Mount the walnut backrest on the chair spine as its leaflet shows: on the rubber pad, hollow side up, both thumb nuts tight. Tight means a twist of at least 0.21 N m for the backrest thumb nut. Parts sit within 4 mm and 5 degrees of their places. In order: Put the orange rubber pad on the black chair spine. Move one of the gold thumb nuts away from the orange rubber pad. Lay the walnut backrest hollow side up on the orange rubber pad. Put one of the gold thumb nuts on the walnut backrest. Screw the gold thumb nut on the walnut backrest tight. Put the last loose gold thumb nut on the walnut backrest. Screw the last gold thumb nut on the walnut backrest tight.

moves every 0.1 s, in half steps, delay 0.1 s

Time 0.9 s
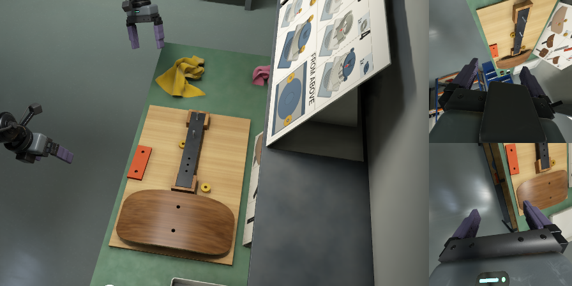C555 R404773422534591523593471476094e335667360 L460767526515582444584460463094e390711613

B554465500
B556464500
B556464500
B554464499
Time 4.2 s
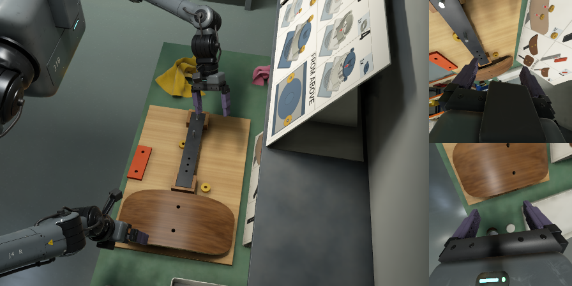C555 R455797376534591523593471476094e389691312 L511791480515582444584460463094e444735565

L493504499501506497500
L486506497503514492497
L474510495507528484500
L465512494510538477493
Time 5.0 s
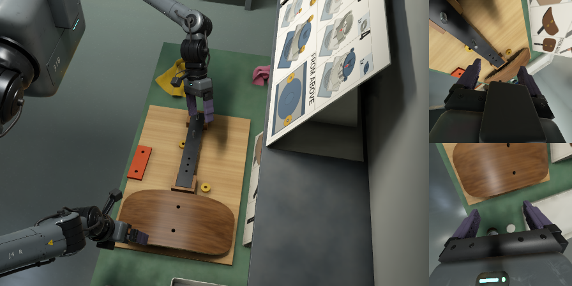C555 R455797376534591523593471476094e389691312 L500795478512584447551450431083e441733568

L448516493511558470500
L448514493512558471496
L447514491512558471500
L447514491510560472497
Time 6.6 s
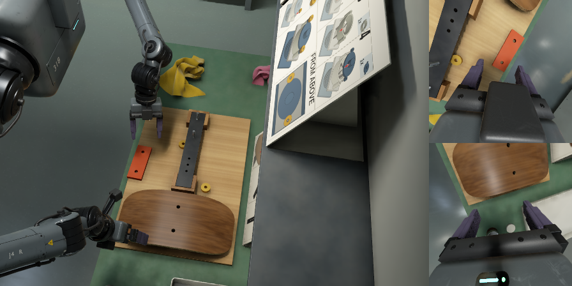C555 R455797376534591523593471476094e389691312 L456812470496593463401492490072e439734569

L484524491503536490500
L491516495502522495506
L499508496501510497500
L500502500
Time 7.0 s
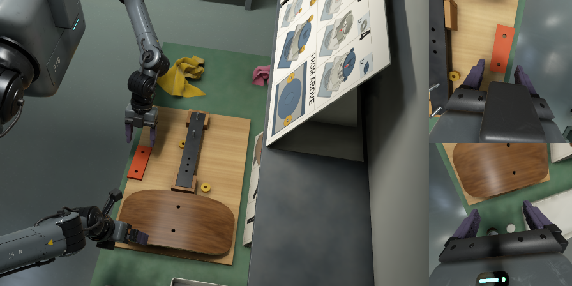C555 R455797376534591523593471476094e389691312 L453817468493594466402500518068e441736565

hold
hold
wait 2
L499506498
L498514494
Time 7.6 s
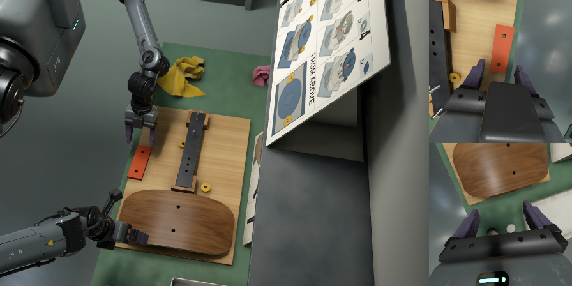C555 R455797376534591523593471475094e389691312 L453817468493594466402500519068e441736565

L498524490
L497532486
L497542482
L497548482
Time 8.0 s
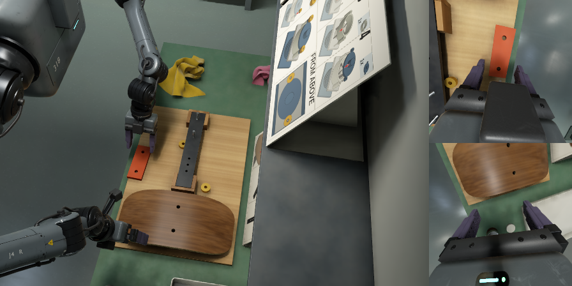C555 R455797376534591523593471476094e389691312 L452825465493594467402500519068e440739561

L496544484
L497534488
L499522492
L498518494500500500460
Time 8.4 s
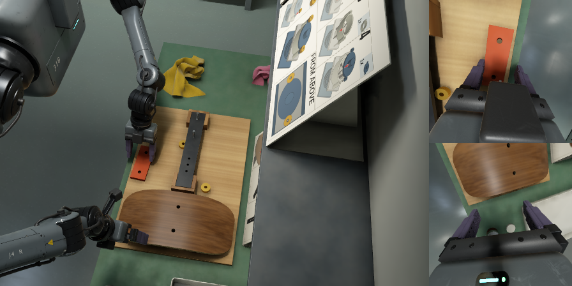C555 R455797377534591523593471476094e389691312 L452831463494594466402501519067e439741558

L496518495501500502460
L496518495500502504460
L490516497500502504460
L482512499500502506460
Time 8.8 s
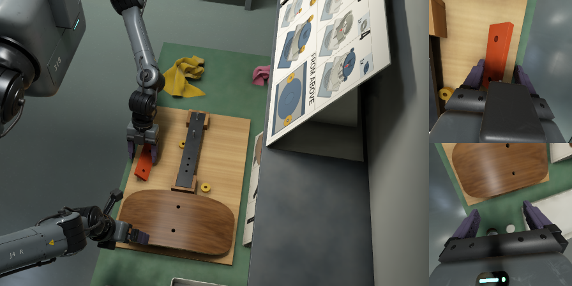C555 R455797376535591523593471475094e389691312 L453832462496594466402502519059e439741557

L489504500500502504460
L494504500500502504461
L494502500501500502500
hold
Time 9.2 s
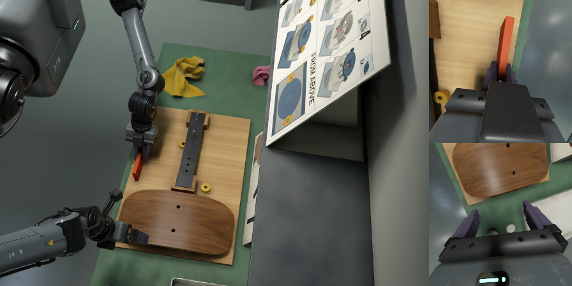C555 R455797376534591523593471475094e389691312 L452833462494594466402500519016e439742557

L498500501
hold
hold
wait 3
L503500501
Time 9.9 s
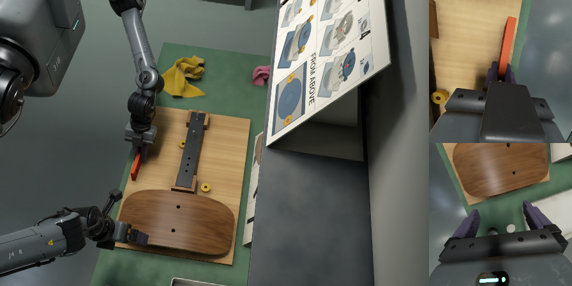C555 R455797376534591523593471476094e389691312 L451833462494594466402500519016e439742557

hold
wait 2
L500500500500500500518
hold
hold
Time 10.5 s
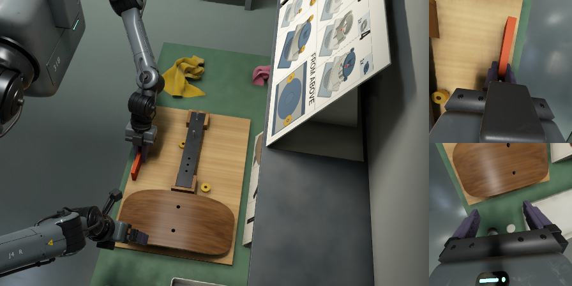C555 R455797376534591523593471476094e389691312 L452833462494594466402500519016e439742557

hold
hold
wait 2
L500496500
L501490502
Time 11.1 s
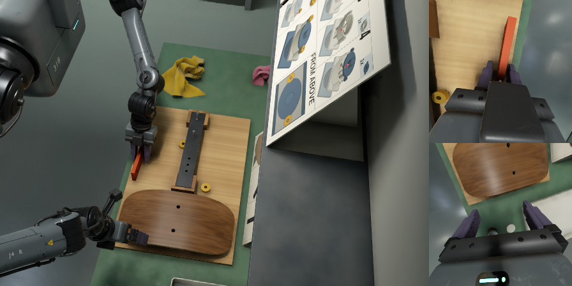C555 R455797376534591523593471475094e389691312 L452833462494594466402500519034e439742557

L505484502
L507480501
L511480500
L514484498
